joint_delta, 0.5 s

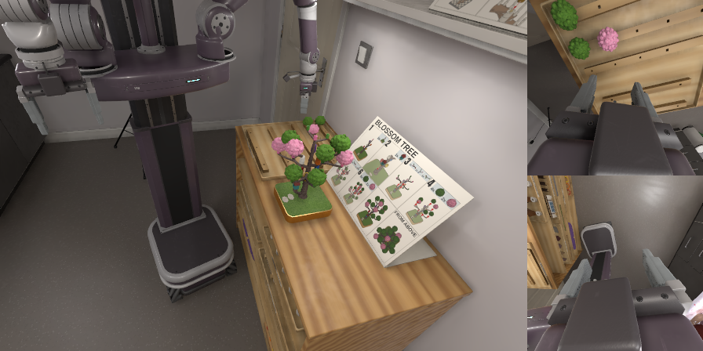R joints 15 -4 26 121 0 37 -15, 323 -256 387, 0 0 -100, 0 -100 0, 94. L joints 85 47 27 92 13 13 -49, 103 580 160, 5 4 -100, 75 -66 1, 64. Torso joints 891. Base. Camera 972 -174 701, -64 42 -65, 50 86 6

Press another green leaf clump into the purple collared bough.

R500500500500499499501500 L559701425262541543557500 B500500500
